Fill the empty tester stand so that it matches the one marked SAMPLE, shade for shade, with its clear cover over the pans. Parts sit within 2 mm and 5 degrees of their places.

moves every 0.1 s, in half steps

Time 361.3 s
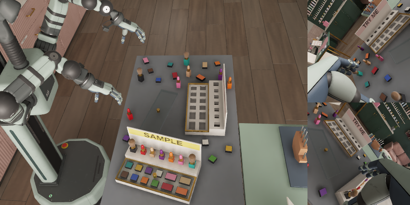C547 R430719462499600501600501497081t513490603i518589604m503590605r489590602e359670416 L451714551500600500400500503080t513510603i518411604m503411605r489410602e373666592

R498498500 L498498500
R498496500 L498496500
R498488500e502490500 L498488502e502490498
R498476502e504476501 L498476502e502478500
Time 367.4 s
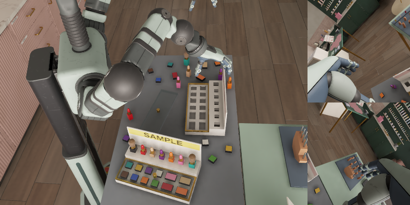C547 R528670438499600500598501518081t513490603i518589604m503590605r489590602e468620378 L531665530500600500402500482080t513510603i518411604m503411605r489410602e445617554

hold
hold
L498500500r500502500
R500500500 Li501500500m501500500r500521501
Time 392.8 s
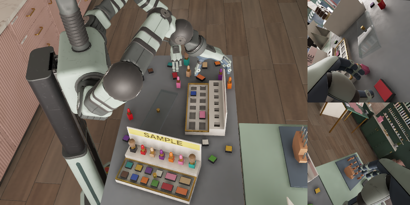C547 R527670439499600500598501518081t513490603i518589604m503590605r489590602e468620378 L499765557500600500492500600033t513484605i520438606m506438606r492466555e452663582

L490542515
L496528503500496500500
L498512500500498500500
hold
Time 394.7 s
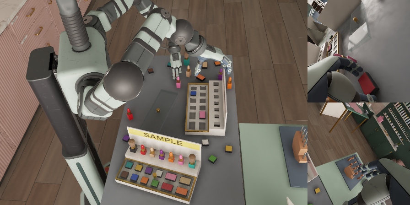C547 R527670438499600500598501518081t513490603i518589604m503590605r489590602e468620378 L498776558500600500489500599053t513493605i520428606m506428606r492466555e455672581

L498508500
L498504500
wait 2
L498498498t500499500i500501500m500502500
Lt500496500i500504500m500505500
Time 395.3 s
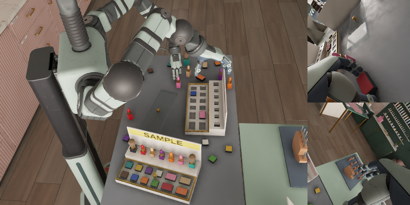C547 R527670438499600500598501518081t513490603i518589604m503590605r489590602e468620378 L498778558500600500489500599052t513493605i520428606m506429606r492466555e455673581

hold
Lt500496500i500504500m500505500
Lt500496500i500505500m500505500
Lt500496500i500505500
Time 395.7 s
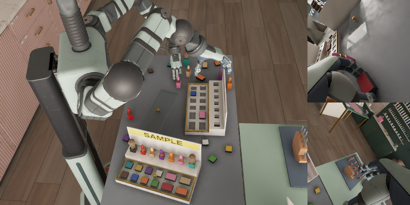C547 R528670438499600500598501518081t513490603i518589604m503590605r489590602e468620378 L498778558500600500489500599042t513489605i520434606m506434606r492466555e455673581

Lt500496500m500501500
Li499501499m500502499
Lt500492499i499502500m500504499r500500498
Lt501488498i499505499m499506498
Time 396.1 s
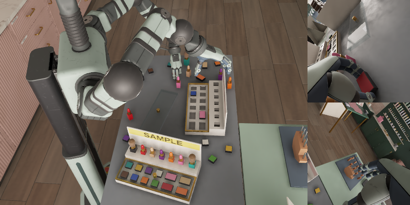C547 R527670438499600500598501518081t513490603i518589604m503590605r489590602e468620378 L498778558500600500489500599040t513488605i520434605m506435605r492466555e455673581

L498496500r500500497
L498486498t501488498i500507499m500508498
L498472498500502500500r500500498
L499456494500504500500t500488498r500500498
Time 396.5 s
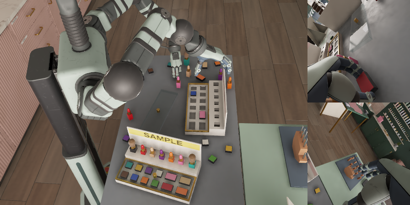C547 R528670438499600500598501518081t513490603i518589604m503590605r489590602e468620378 L498773558500600500491500600039t513488604i520435605m506436605r492466552e455671581

L502442488500504500500r500500498
L504432470500504500500e490458501
L509428451500506500500r500500498e495456495
L515436431500506500500e508462487
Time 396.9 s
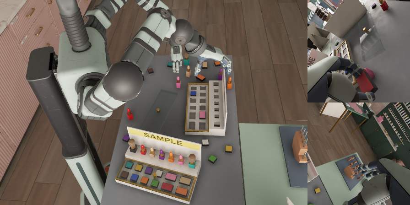C547 R527670438499600500598501518081t513490603i518589604m503590605r489590602e468621378 L500759550501600500494500600039t513488604i520436605m506436605r492466550e452661581

L519452418500506502500e521474481
L520466408500506500500r500499498
L521476402500506500500
L521484400500506500500
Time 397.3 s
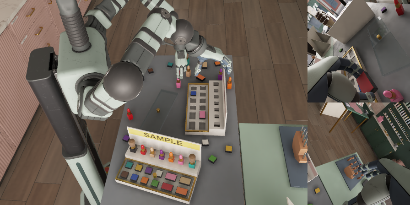C547 R528670438499600500598501518081t513490603i518589604m503590605r489590602e468621378 L505752529500600500499500600039t513488604i520436605m506436605r492465548e458656576

L521492402500508500500
L523500402500508500500r500499499
L523506400500506500500
L521512402498506500500e551526448
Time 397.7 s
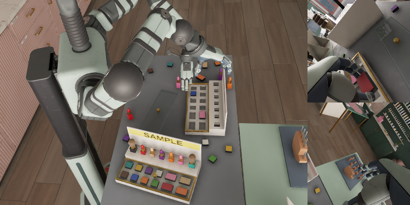C547 R528670438499600500598501518081t513490603i518589604m503590605r489590602e468621378 L510753508500600501504499600039t513488604i520436605m506436605r492464547e470657565

L521520404498506498500
L520530410500506498500
L519538418500506500500
L515544433
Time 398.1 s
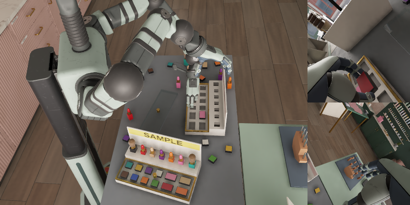C547 R528670438499600500598501518081t513490603i518589604m503590605r489590602e468620378 L515760488500600501509499600039t513488604i520436605m506436605r492464547e480664551

L508548453500504498500
L503542474498504498500
L501534490
L498520498
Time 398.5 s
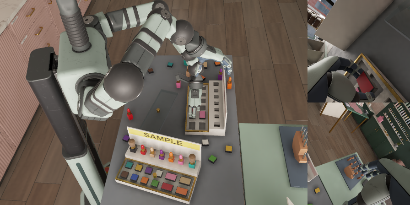C547 R528670438499600500598501518081t513490603i518589604m503590605r489590602e468620378 L516769483500600500511500599039t513488604i520436605m506436605r492464547e484673543

hold
hold
L498498502
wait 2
L497498504
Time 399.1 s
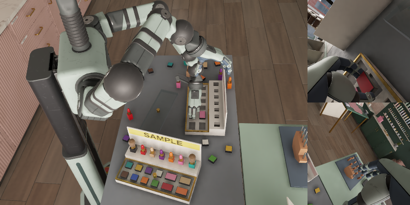C547 R528670438499600500598501518081t513490603i518589604m503590605r489590602e468620378 L516770483500600500511500599039t513488604i520436605m506436605r492464547e484673543

hold
L497500504
hold
hold
Lt502488498m499507499r500499500
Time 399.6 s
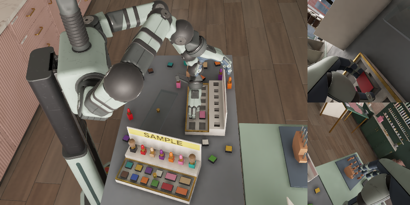C547 R528670438499600500598501518081t513490603i518589604m503590605r489590602e468620378 L516770483500600500511500599039t513488604i520436605m506436605r492464547e484673543

L498500500500502500500
L498504500499502504500
L496508499499502504500
L496508499
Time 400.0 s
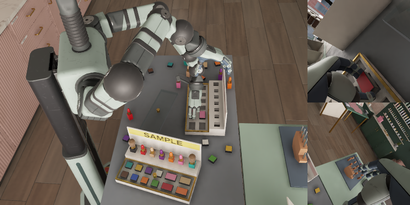C547 R528670438499600500598501518081t513490603i518589604m503590605r489590602e468620378 L516771483498600500512500599039t514488604i520436605m505436605r492463547e484674542

L498508500
L498506502
L498504502t499488498
L498504502
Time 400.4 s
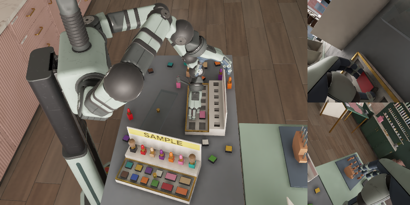C547 R528670438499600500598501518081t513490603i518589604m503590605r489590602e468620378 L516773483498600500512500599039t514488604i520436605m505436606r492463547e485676542

hold
hold
hold
Lt500494500i500503500m500503500
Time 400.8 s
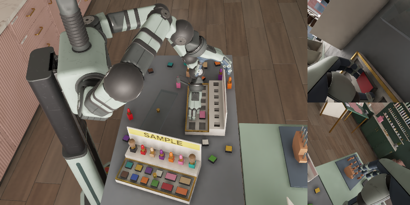C547 R528670438499600500598501518081t513490603i518589604m503590605r489590602e468620378 L516773483498600500512500599039t512488604i520436605m505436606r492463547e485676542

Lt501500500i500501500m500501500
Lt500501500i500499500m500499500
hold
Lt500501500i500499500m500499500
Lt500501500i500499500m500499500
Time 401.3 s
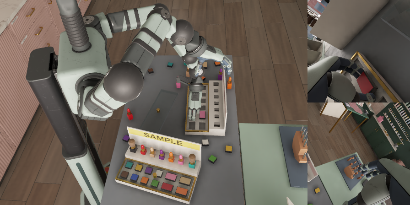C547 R528670438499600500598501518081t513490603i518589604m503590605r489590602e468620378 L516773483498600500512500599043t513490604i520434605m505434606r492463547e485676542

Lt500504500i500496500m500496500
Lm500495500
Lt500502500m500496500
Lm500499500
L498496500t500499500m500499499r500501504
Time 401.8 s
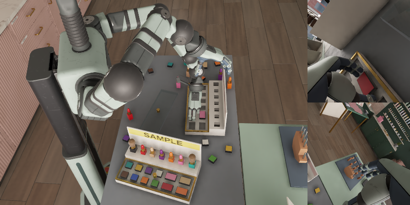C547 R528670438499600500598501518081t513490603i518589604m503590605r489590602e468620378 L516773483498600500512500599050t512493604i520430605m505430606r492463547e485676542

L498492502m500500499
L497486504r500501504
L498478502r500501504
L496470503500498500500r500501504
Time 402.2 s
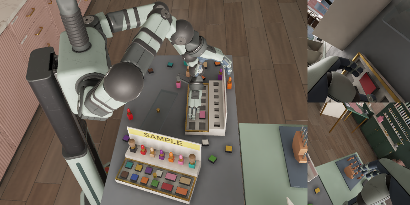C547 R528670438499600500598501518081t513490603i518589604m503590605r489590602e468620378 L516770484499600500512500599049t512492604i520430605m505430605r492465551e484674543

L491464509502494502500r500501504e491482523
L481460520501488504500e485476534
L467458536499482506500
L455458551499478506500
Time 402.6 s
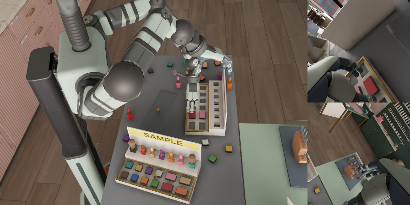C547 R528670438499600501598501518081t513490603i518589604m503590605r489590602e468620378 L512762488496600500503500600049t512492604i520430605m505430605r492466555e481667551

L443464563499476508500
L438470571499474508500
L434476574499472508500
L434480574499472508500e421488576
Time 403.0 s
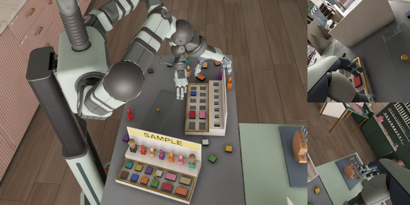C547 R528670438499600500598501518081t513490603i518589604m503590605r489590602e468620378 L499755503491600498483501599049t512492604i520430605m505430605r492466555e468661569

L434484574499474510500e414494573
L434486574499474510500
L434488574499474508500
L434492574497474508500
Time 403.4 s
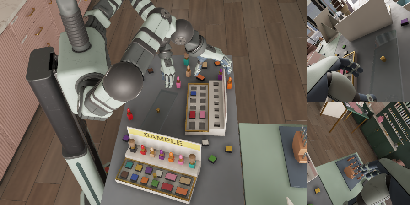C547 R527670438499600500598501518081t513490603i518589604m503590605r489590602e468621378 L485752520485599494463500593049t512492604i520430605m505430605r492466555e447660584

L432494576497472508500
L436496572497474508500
L441498567497478508500
L446498561497480508500
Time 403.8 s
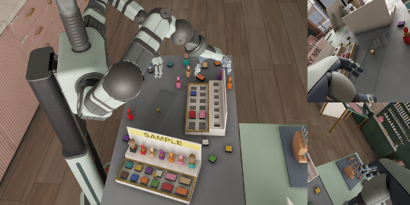C547 R527670438499600500598501518081t513490603i518589604m503590605r489590602e468621378 L471751536482598487446501584049t512492604i520430605m505430605r492466555e417669593

L448500558497480506500e371624487
L446502559497478506500e391608469
L443504563499478508500e414572464
L448504556499480508500e437534472
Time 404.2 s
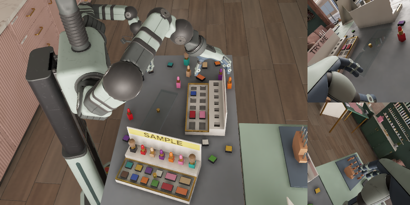C547 R527670439499600500598501518081t513490603i518589604m503590605r489590602e468620378 L459752548481596481433501574049t512492604i520430605m505430605r492466555e392692588

L460508545497484506500e456506482
L471510533499488504500e471498488
L484508518
L493502507500498502500
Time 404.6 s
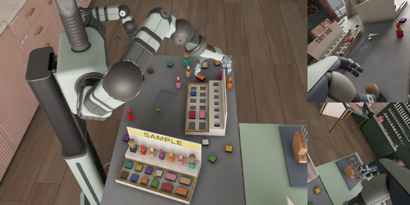C547 R527670439499600500598501518081t513490603i518589604m503590605r489590602e468620378 L453754556480595478426500567049t512492604i520430605m505430605r492466555e384694584

hold
L498498498
hold
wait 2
L499498496
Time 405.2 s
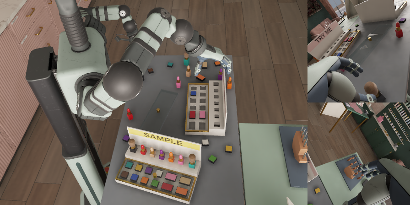C547 R527670438499600500598501518081t513490603i518589604m503590605r489590602e468620378 L453754556479595477426500567049t512492604i520430605m505430605r492466555e384694585

hold
hold
L498514498t500498500i500501500
L498530498t500495500i500504500m500504500
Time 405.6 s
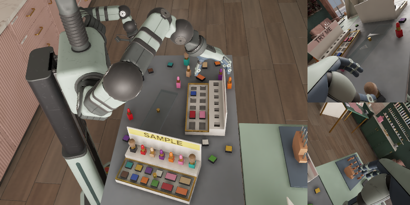C547 R527670438499600500598501518081t513490603i518589604m503590605r489590602e468620378 L453755556479595477426500567049t512492604i520430605m505430605r492466555e384694585

L498538498t500495500i500505500m500505500
L500544498t500499500i500501500m500502500
L500544498t500495500i499502500m500502500
L498542500t500499500
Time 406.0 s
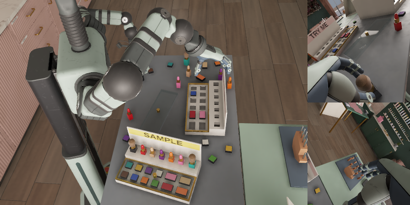C547 R527670439499600500598501518081t513490603i518589604m503590605r489590602e468620378 L453765555479595477426500567042t513488604i520433605m505433605r492466555e387693586

L498536500t500498500
L498530498t500494500i500504500m500504500r500500499e508508501
L498520498t500501500i501500500m500501500r500501500
L498512498t500501500
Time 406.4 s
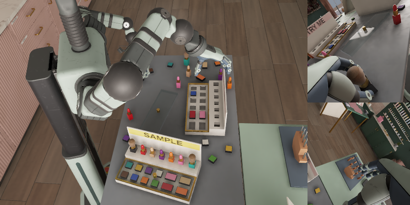C547 R527670439499600500598501518081t513490603i518589604m503590605r489590602e468621378 L453772556479595477426500567034t513484604i520437605m505436605r492466555e389694586

L498504498i500498500r500500501
L498500498
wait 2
Lt500497500i500504500m500503500
Lt500493500i500507500m500507500
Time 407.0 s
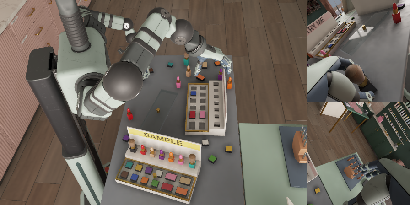C547 R527670438499600500598501518081t513490603i518589604m503590605r489590602e468621378 L453773555479595477426500567038t513486604i520435605m505436605r492466556e389694586

Lt500490500i500510500m500510500
Lt500498500i500501500m500501500
Lt501493499i500503499m500502499r500500498
Lt500499500i500503500m500502500r500501500
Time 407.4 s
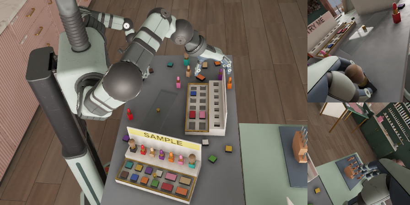C547 R527670438499600500598501518081t513490603i518589604m503590605r489590602e468621378 L453773555479595477426500567023t513478604i520442605m505442605r492466555e389694586

Lt500497500i500505500m500504500
Lt500502500i500499500r500500501
Lt500496499i500501499m500500499r500499500
Lt501490498i499503499m500502499r500500498
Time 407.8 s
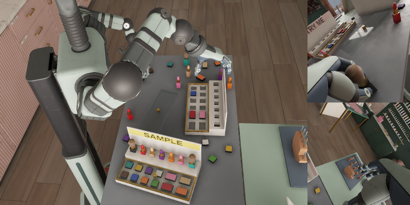C547 R527670438499600500598501518081t513490603i518589604m503590605r489590602e468621378 L453773555479595477426500567022t513478604i520443605m505444605r492466555e389694586

Lt501485496i499506498m500504498
Lr500500497
L500492498500496500500i499507498m500506498
L501478496500488500500r500500498
